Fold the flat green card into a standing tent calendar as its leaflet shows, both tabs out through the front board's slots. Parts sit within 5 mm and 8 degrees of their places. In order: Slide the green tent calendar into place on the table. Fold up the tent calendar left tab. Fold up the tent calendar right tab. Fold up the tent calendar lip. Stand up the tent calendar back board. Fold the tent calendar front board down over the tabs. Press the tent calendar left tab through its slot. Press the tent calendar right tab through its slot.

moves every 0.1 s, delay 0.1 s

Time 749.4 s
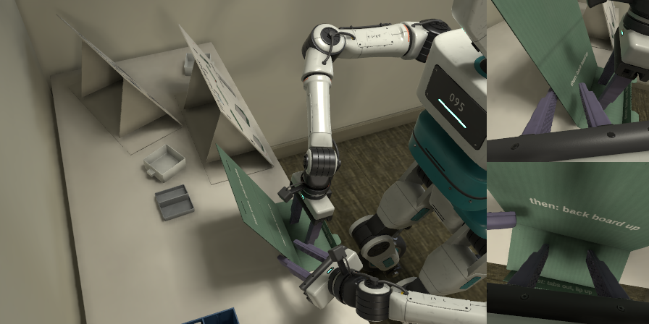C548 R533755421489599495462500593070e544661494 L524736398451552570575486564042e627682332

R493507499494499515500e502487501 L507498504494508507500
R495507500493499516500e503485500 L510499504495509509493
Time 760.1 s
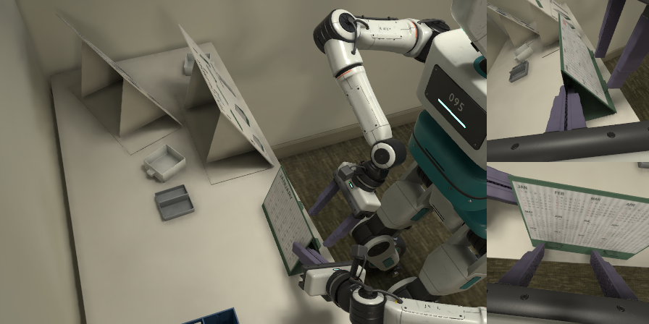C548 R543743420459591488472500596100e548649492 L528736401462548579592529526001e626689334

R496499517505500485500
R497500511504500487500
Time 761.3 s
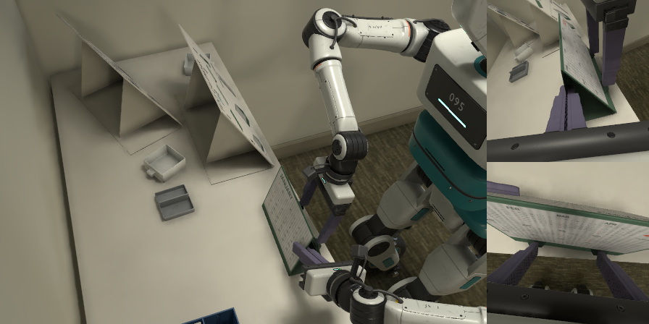C548 R540747425479598494472500596109e544654499 L528736401462548579592530526001e626689334

R501506500
R501504500
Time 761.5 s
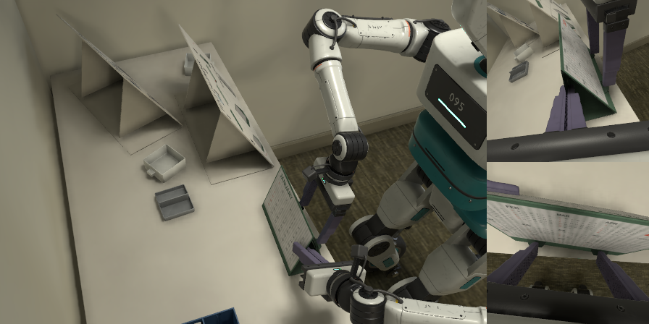C548 R540747425479598494472500596109e544654499 L528736401462548579592530526001e626689334

R501497500500500500500
R501491499499500502494
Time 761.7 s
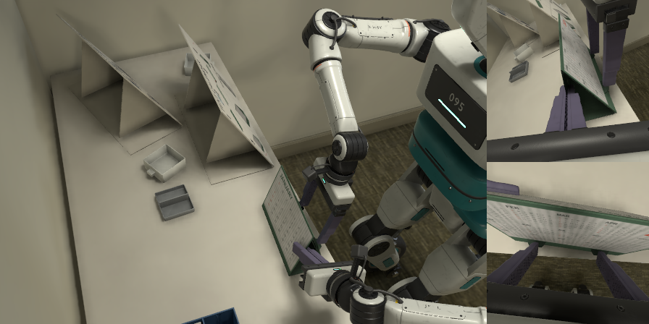C548 R541747425479598494472500596109e544654499 L528736401462548579592529526001e626689334

R501490496498500506500
R502494493497500510476
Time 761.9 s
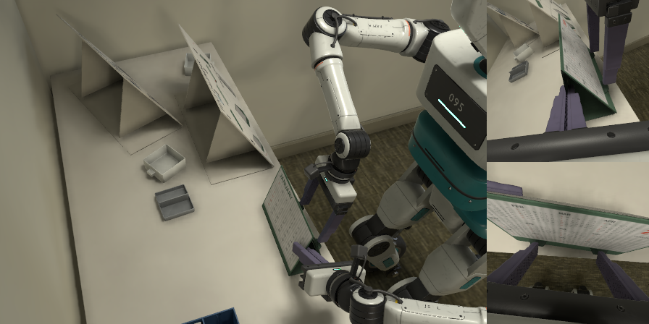C548 R541745425475597493472500596109e545652498 L528736401462548579592530526001e626689334

R504497487496500514500
R506498481495501517464
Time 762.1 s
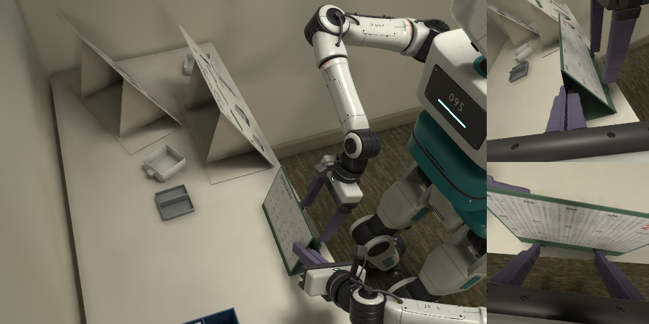C548 R541744422466593490472500596084e547650495 L528736401462548579592529526001e626689334

R508499477494500518500
R508499477495500518487e519495462
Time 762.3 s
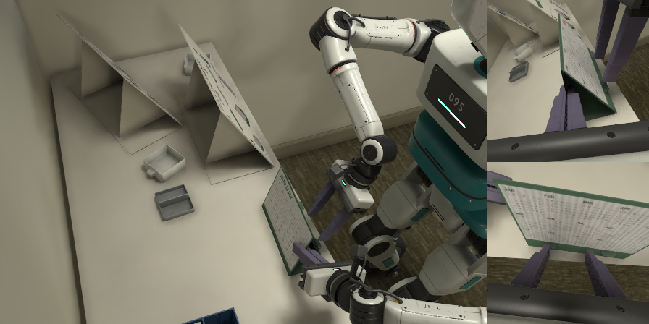C548 R543744417453587486472500596065e550649487 L528736401462548579592530526001e626689334

R507500480495500515500
R505500484496500512500
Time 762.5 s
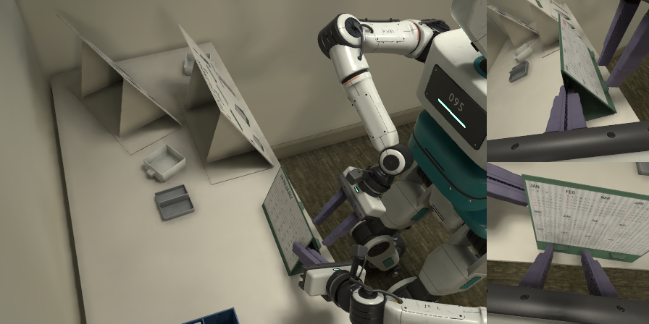C548 R545744413443581484472500596052e554648480 L528736401462548579592530526001e626689334

R503500491498500507500
hold
